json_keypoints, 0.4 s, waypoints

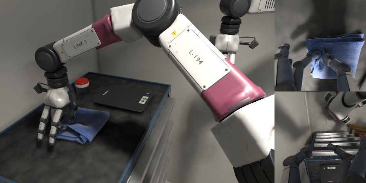R 489 -50 1113, 0 0 -100, -73 68 0, 40, tips 0 -30 145, 23 102 129, 0 28 146, -23 102 129. L 571 511 997, -1 1 -100, 66 -75 -2, 5, tips 0 13 144, 23 -87 141, 0 -10 145, -23 -87 141. Camera -31 522 1425, 80 -36 -48, -41 -91 0
{"right": {"points": [489.4, -50.0, 1233.0, 511.2, -70.0, 1113.0, 467.5, -29.4, 1113.1], "thumb": [0.0, -29.7, 145.1], "index": [23.0, 102.0, 129.5], "middle": [0.0, 27.7, 146.5], "ring": [-23.0, 102.2, 129.3]}, "left": {"points": [573.0, 509.4, 1116.9, 579.4, 501.4, 996.7, 562.9, 520.3, 997.2], "thumb": [0.0, 13.1, 144.4], "index": [23.0, -86.9, 140.8], "middle": [0.0, -9.7, 145.3], "ring": [-23.0, -86.9, 140.5]}}

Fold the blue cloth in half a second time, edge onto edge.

{"right": {"points": [489.3, -50.0, 1233.2, 511.3, -70.3, 1113.1, 467.0, -29.2, 1113.2], "thumb": [0.0, -29.8, 145.0], "index": [23.0, 102.2, 129.3], "middle": [0.0, 28.4, 146.4], "ring": [-23.0, 101.9, 129.6]}, "left": {"points": [569.6, 514.0, 1117.0, 582.9, 498.2, 996.5, 552.0, 533.6, 997.6], "thumb": [0.0, 23.9, 144.9], "index": [23.0, -102.0, 129.0], "middle": [0.0, -22.3, 146.5], "ring": [-23.0, -102.0, 129.5]}}
